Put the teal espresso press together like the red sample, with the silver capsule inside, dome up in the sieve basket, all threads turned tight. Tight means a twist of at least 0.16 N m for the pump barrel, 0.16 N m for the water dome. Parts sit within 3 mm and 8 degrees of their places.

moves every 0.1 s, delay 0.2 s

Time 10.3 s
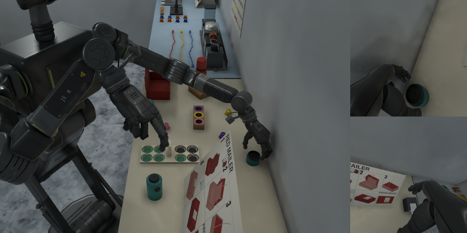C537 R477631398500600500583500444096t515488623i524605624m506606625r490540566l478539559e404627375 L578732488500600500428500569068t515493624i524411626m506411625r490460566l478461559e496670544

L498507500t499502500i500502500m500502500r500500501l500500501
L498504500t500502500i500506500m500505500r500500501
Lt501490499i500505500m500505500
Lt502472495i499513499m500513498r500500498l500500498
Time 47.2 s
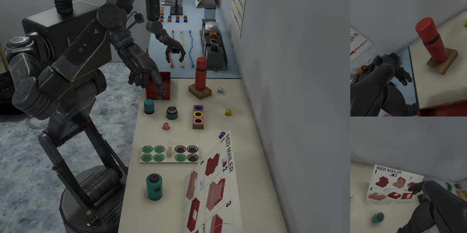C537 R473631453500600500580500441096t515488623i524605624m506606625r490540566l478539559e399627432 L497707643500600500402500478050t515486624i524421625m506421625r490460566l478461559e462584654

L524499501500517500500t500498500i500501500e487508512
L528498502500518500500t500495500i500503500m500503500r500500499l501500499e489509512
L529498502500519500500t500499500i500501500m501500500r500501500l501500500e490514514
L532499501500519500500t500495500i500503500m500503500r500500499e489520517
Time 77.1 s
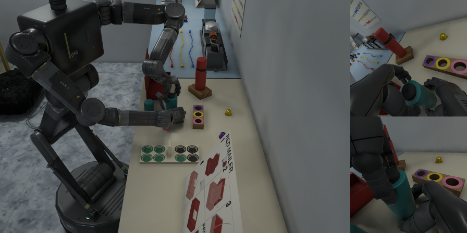C537 R492739563473564571593500536051t515514624i524580625m506579625r490543556l478542551e415684492 L492715565500600500454500411062t515491625i524414626m506415625r490459562l479461556e494634610

L500498500500447500500r500500502
L499499500500447500500r500500502l500500501
L499499500500446500500r500500502
L499499500500447500500l500499501
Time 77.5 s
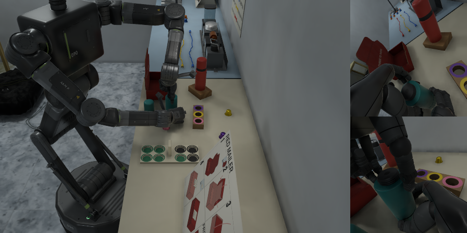C537 R492739563473564571593500536051t515514624i524580625m506579625r490543556l478542551e415684492 L492715565500600500530500405062t515491625i524414626m506415625r490459564l479461559e494635608

L499499500500447500500r500501501e499504521
L499499500500447500500
L499499500500447500500e495509535
L499499500499447500500
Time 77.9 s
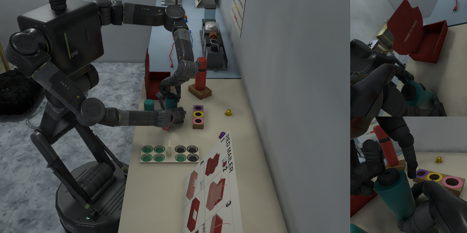C537 R492739563473565571593500536051t515514624i524580625m506579625r490543556l478542551e415683492 L492715565500600501588500452062t515491625i524414626m506415625r490460566l478461559e494638617

L499499500499446500500
L499499500500446500500
L499499500500447499500
L498499500500446499500
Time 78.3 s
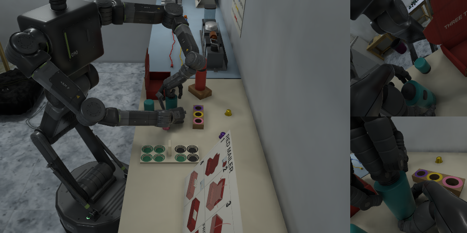C537 R492739563473564571593500536051t515514624i524580625m506579625r490543556l478542551e415684492 L492715565500600501596500527062t515491625i524414626m506415625r490460566l478461560e490640634

L498499500499446499500m500501500e481492544
L498499500499450499500t500496500i500505500m500505500
L498498500499456499500
L498498499499469500500t500496500i500505500m500505500
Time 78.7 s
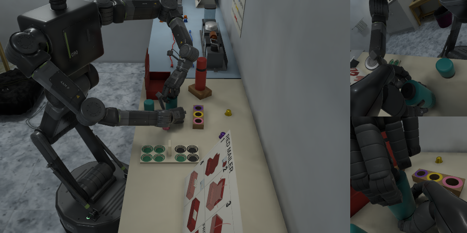C537 R492739563473565571593500536051t515514624i524580625m506579625r490543556l478542551e415683492 L492715565500600501551499586060t515491625i524416626m506416625r490460566l478461560e483638650

L498498499499486500500t500496500i500500499m500500499
Lt500499500i500501500m500501500
Lt502482497i499509499m500509498r500499498l501500499
Lt503466492i498518498m500517496r500500497l501500497
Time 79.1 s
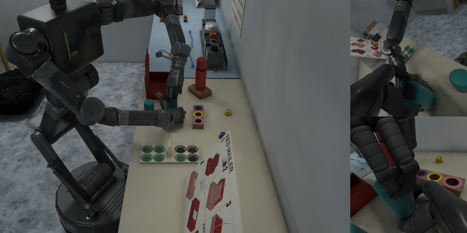C537 R492739563473564571593500536051t515514624i524580625m506579625r490543556l478542551e415683492 L492715565499600500525500597053t515487625i524419625m506419625r490460566l478461559e480636655

L498499500500504499500t504458487i498522496m499521494
L499499500500518499500t503463490i498520497m499518495r500500497l501500497
L499499499500533500500t503467491i498519497r500500497
L499499499500544500500t502474494i499515498m500514497l500500498
L498499499500551500500t501481497i499511499m501511498r500499497l500500498
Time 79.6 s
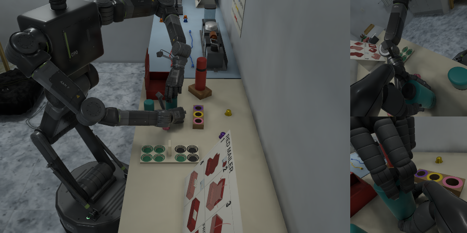C537 R492739563473565571593500536051t515514624i524580625m506579625r490543556l478542551e415683492 L492715565500600500541500591049t515485624i524420625m505421625r490460562l479460556e482638652

Rt503535491 L498499499501554500500t500486498i499509499m501508499l500500498e519503457
L498499500501554500500t499490499i499507500m501506499r500499497l500499498
L498499500500554500500t499492499i500505500m500505499l500499498
L499499500500554500500t499492499m500504499r500499498
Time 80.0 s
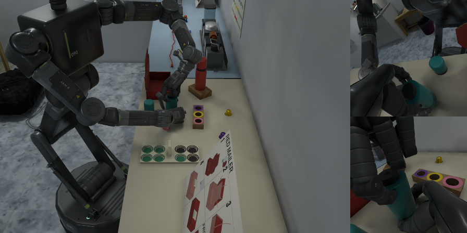C537 R492739563473564571593500536051t515514624i524580625m506579625r490543556l478542551e415684492 L492715565500600500591500541051t516486624i524420625m506421625r490459559l479460553e490640635

L499499500501554499500t500488499i499507499m500506499l500499499
L499499500501554499500t501482498i499509499m500508499r500498499
L499499500500554499500t501480497i499510499m500510498e504494467
L498499500500554500500t501480497
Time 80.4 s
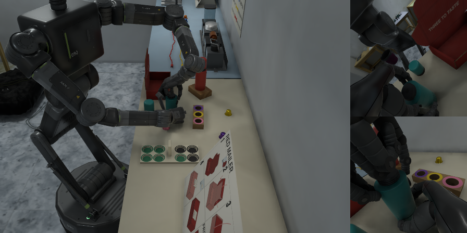C537 R492739563473564571594500535051t515514624i524580625m506579625r490543556l478542551e415684492 L492715565500600500594500466051t515487624i524420626m506421625r490458557l478459552e493640619

L499499500501553500500t501481497
L499500500501553499500t501482497m500509498
L499499500500553499500e501489487
L499499500500554500500t501484498i499508499m501508498
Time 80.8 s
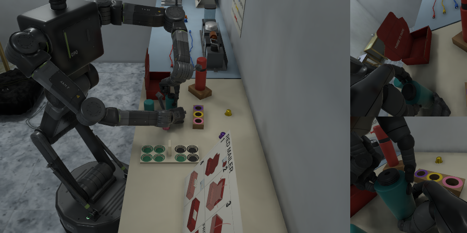C537 R492739563473564572594500535051t516514624i524580625m506579625r490543556l478542551e415683492 L492715565500600500543500410050t515486624i524421626m506421625r490457556l478459551e494637609

Rt502536490i498480496 L499499500500553500500
L498499500500553500500m500507498
L499499500500553500500
L499499500500553500500e500484513
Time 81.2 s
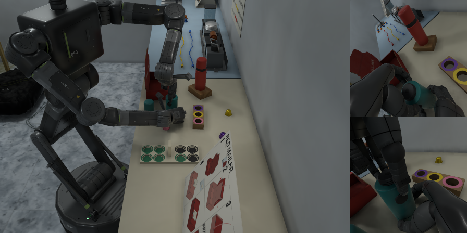C537 R492739563473564571594500535051t516514624i524580625m506579625r490543556l478542551e415683492 L492715565500600500468500405051t515487624i524421626m506421625r490457556l478459551e494632608

L499499500500554500500
L498499500500552500500t500488498i499506499m500505499e499490530
L499499499500547499500t500497500i500502500m500501500e495501538
L499499499499539499500t500501500i500499500m500499500e494506542
